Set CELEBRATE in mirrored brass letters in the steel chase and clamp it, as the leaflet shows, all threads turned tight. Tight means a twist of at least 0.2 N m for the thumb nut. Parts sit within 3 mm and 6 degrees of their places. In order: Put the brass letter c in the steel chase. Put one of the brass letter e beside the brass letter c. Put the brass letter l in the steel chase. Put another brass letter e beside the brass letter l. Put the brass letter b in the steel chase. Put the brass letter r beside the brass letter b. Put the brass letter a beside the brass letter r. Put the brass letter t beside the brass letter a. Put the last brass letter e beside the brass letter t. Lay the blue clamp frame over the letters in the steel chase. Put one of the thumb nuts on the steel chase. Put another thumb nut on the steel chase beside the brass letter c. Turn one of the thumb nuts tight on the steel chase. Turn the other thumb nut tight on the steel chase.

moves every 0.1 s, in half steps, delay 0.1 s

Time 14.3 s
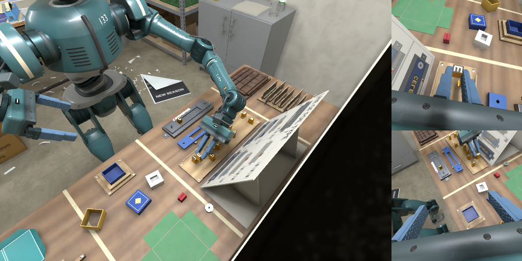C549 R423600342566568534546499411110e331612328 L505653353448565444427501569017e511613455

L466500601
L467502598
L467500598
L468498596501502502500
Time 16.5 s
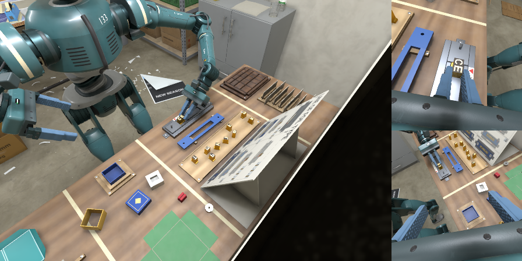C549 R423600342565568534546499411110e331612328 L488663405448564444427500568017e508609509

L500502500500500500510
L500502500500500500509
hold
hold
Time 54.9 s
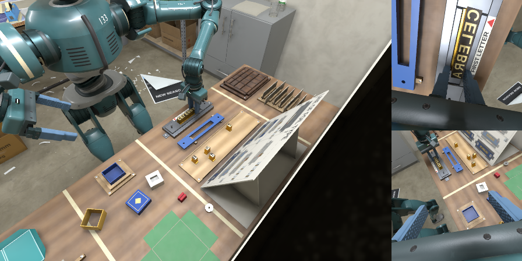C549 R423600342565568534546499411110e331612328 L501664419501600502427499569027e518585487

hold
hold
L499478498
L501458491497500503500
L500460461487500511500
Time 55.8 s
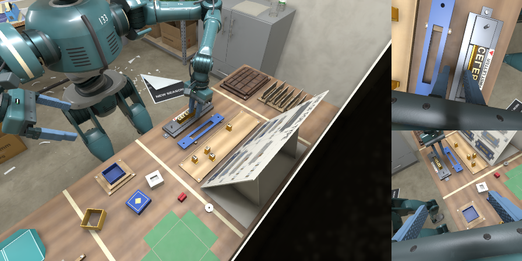C549 R423600342565568534546499411110e331612328 L501656402483597483427499568026e518585485

L504494383460496535500
L503494385459498533500e497544454
L503494385459498533500
L505492385459496533500
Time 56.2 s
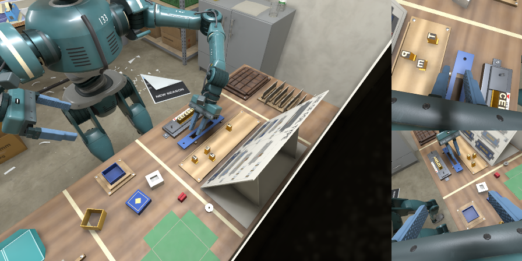C549 R423600342565568534546499411110e331612328 L501655377460580456425499567026e518594476

L504494393463496531500
L504506426472498522500
L502518461485498510500
L501514485493498505500
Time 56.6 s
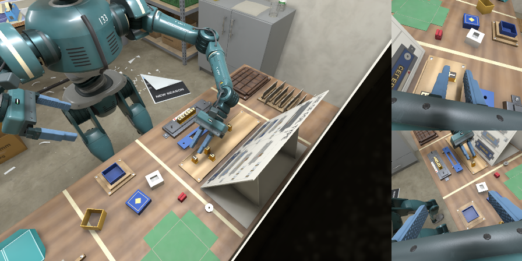C549 R423600342565568534546499411110e331612328 L502655357447559439424500565026e514607463

hold
hold
L498502501
hold
hold
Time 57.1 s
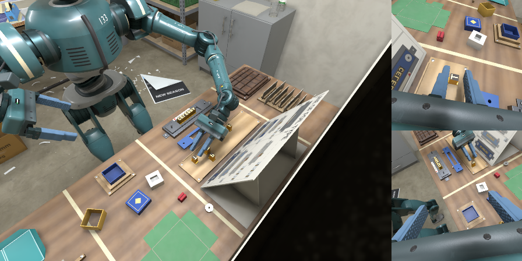C549 R423600342565568534546499411110e331612328 L502656356447557437424500565026e513610462

L500518500500502500500
L499536498500504500500
L499542498
L502536499
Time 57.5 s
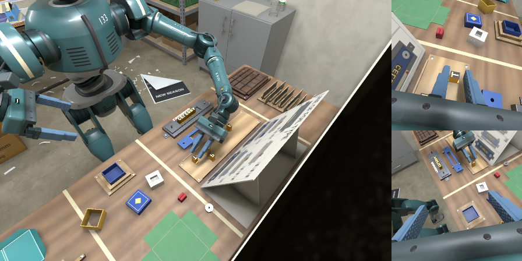C549 R423600342565568534546499411110e331612328 L502660356446557438425500566026e512612461

L500522500
hold
L500500500
hold
L500500500501500497474
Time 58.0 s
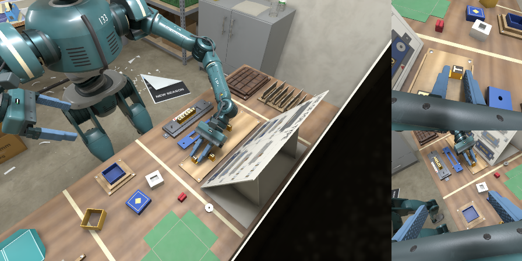C549 R423600342565568534546499411110e331612328 L502665356446557438425500566026e511614459

L500500500
L500500500500500500500
hold
L500496500
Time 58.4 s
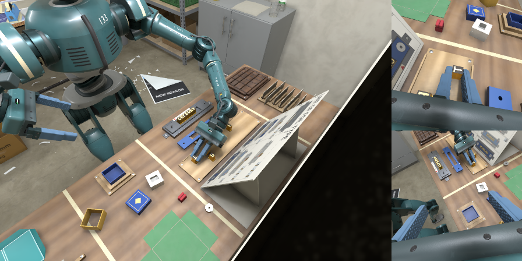C549 R423600342565568534546499411110e331612328 L502665356446558439425500566018e511614459

L500476500
L501454502
L501442515
L500446532
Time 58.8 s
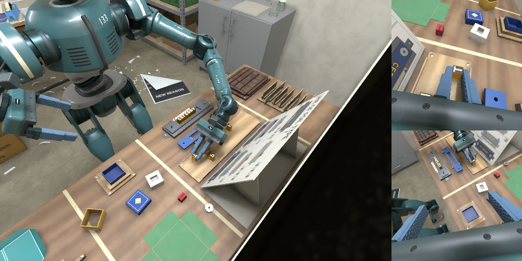C549 R423600342565568534546499411110e331612328 L502660356446558439425500566017e512612461

L500464562
L501488592500502500500
L502500604
L500500607501504502500e499486597
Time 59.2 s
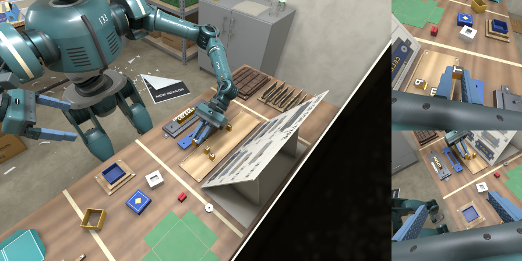C549 R423600342566568534546499411110e331612328 L502652369447558439425501566017e516607475

L499500608e492480597
L501500609
L500500607500502500500
L500500607500504500500
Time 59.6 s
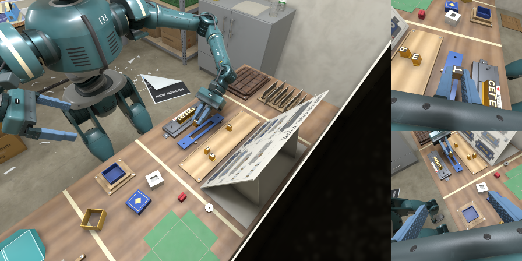C549 R423600342566568534546499411110e331612328 L502652393445558439426500567017e514604497

L500500607
L502502600
L501508575500502500500
L499514541
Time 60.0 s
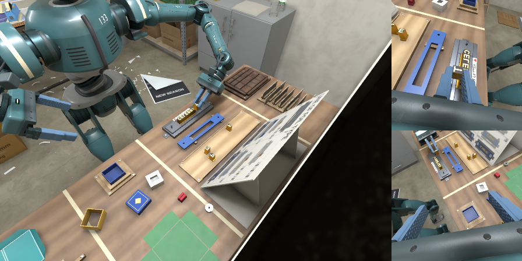C549 R423600342565568534546499411110e331612328 L503652416445558440427500568017e508598516

L500512517
hold
hold
hold
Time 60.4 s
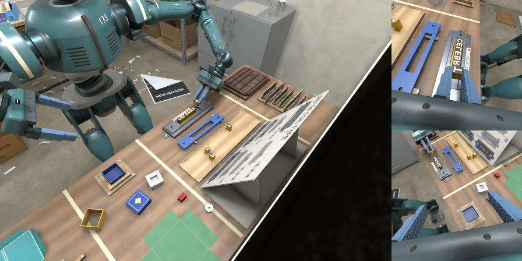C549 R423600342565568534546499411110e331612328 L503654421444558441427500569017e506597519

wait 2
L499516496
L498534494
L499536496498498501500
L499528498
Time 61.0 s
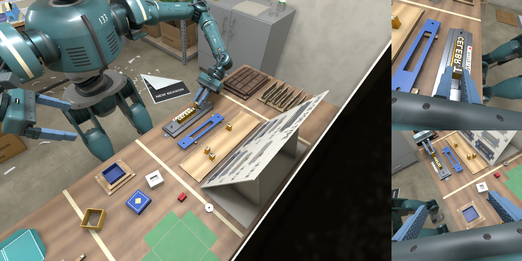C549 R423600342565568534546499411110e331612328 L503658421444558441427500569017e506599518

L497520499500500500500
L497512497
hold
L500502500500500500510
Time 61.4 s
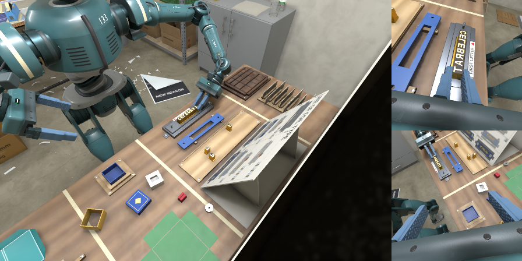C549 R423600342565568534546499411110e331612328 L502663420444557440427500568017e507601517

L500500500500500500509
hold
hold
hold
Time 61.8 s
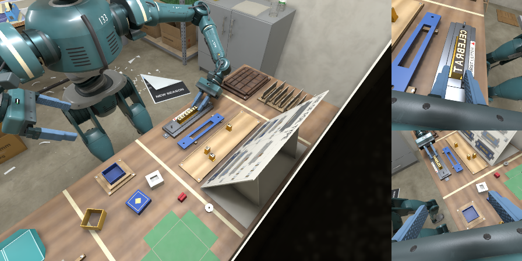C549 R423600342565568534546499411110e331612328 L502663420444557440427500568026e507601517

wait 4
L499480498
L502460493502494499500
L507462467504474499500
L512476442507454495500
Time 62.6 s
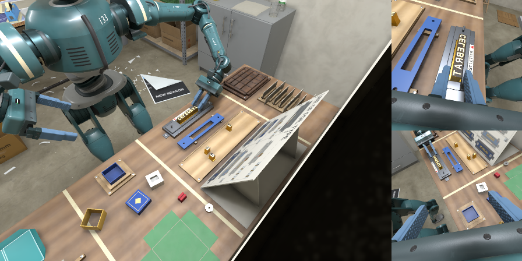C549 R423600342565568534546499411110e331612328 L502659419445558439426500567026e506599518

L513488439507452495500e508482493
L512494448506458498500e512480487
L511498455506462498500e514486480
L509502458506464498500e516486475
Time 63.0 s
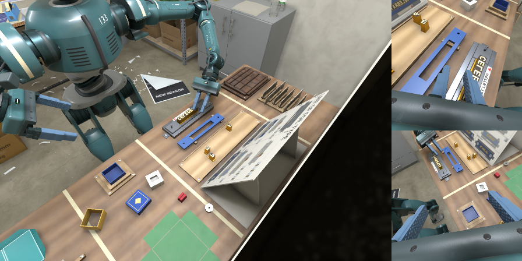C549 R423600342565568534546499411110e331612328 L505655407469563428408500540026e508596516

L509502458506464500500
L508500460506466500500
L509500462506466500500
L510500464504466500500
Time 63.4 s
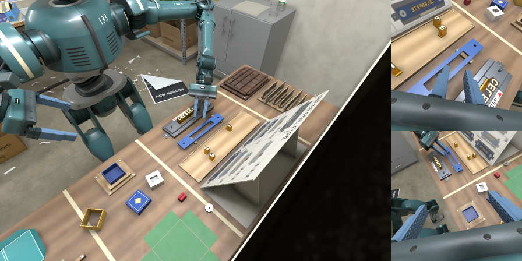C549 R423600342565568534546499411110e331612328 L506656398489566426401500515026e511593510

L510502464504466500500
L512502459507462502500
L516502442510446503500e520530417
L519502426512430504500
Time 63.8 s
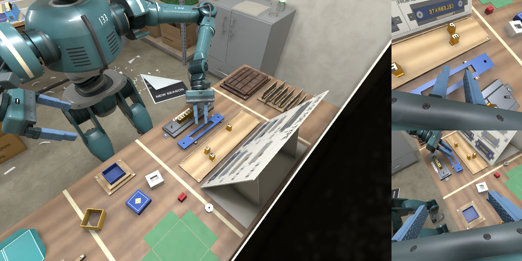C549 R423600343565568534546499411110e331612328 L508656390508570429401500489026e514598501

L519500416510422505500
L518502418511420506500
L512502436509434507500
L505500453507452506500
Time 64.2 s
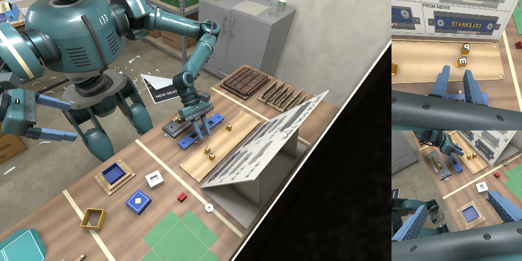C549 R423600342565568534546499411110e331612328 L512657373540576449421500438026e516606471

L504500477503474503500
hold
hold
hold
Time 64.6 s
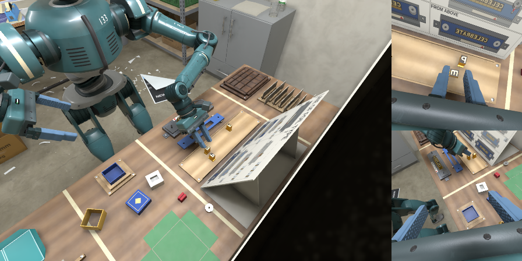C549 R423600342565568534546499411110e331612328 L513656366548579461437500422026e513608458

L501518502e500500500
L501536504501500502500
L501542504
L501538502
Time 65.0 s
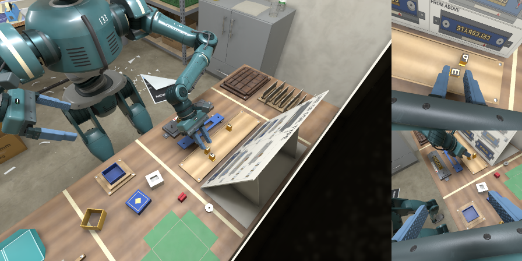C549 R423600342565568534546499411110e331612328 L513660367548579461437500422026e513609458

L498522501
hold
L500500500
hold
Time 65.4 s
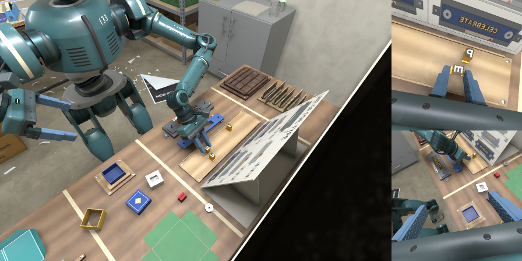C549 R423600342565568534546499411110e331612328 L513665367548579461437500422026e512611458

L500500500500500500474
hold
hold
hold
L500496500
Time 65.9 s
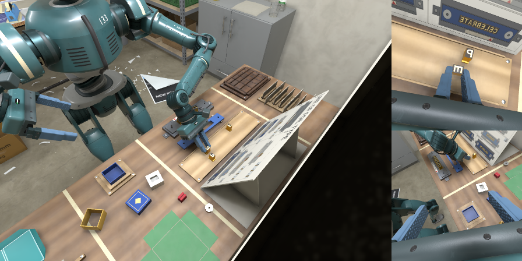C549 R423600342565568534546499411110e331612328 L513665367548579461437500422017e512611458

L500480500
L500458500
L500446506500506500500
L498444518500516500500
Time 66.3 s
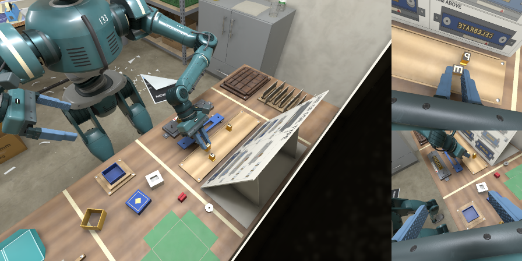C549 R423600342565568534546499411110e331612328 L513659367547579461437500422017e513609459

L494462545499542498500
L491486572500566500500
L489498588500578500500e508462649
L486500591502580499500e495454643
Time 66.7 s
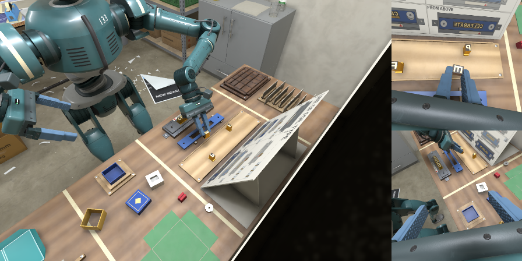C549 R423600342565568534546499411110e331612328 L512653379530579447413500450017e517603475

L485500583502572499500e486456619
L488502575500564500500e480464593
L491502570500560500500e478472577
L491502570500558500500
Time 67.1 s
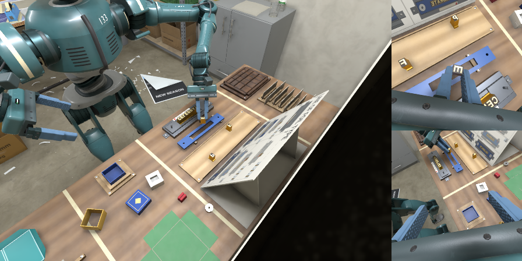C549 R423600342566568534546499411110e331612328 L509653397500579439400500500017e514594502

L491500572500558500500
L489500577500562500500
L487502582500566500500
L488502580500564500500
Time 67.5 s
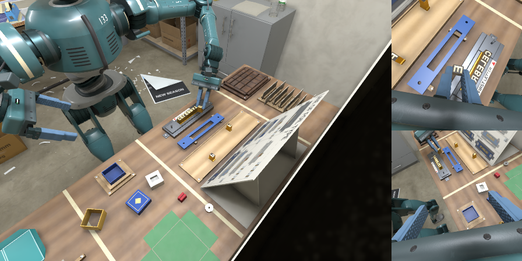C549 R423600342565568534546499411110e331612328 L507653413473579445410500544017e509592514

L492510557500546500500
L495514532500528500500
L497512514
hold
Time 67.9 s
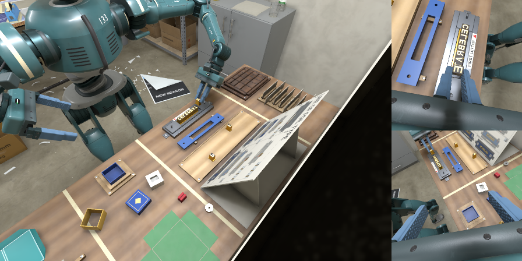C549 R423600342565568534546499411110e331612328 L506655424458578454427500568017e507592518

hold
hold
L500514500502502499500
L500528500
L500530500
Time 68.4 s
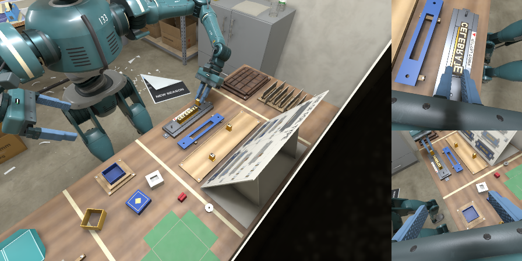C549 R423600342565568534546499411110e331612328 L505656424458579455427500569017e507592518

L500526500
L499518498
L499512498
L500508500
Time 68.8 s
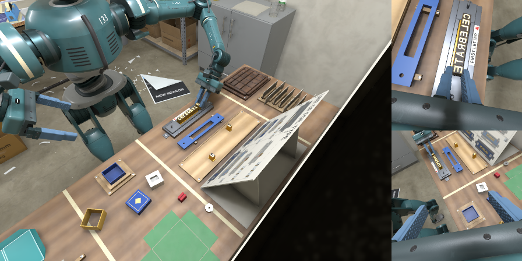C549 R423600342565568534546499411110e331612328 L505662424458579456428500569017e508594516

L500508500
hold
L500502500501500502510
L500502500500500500509
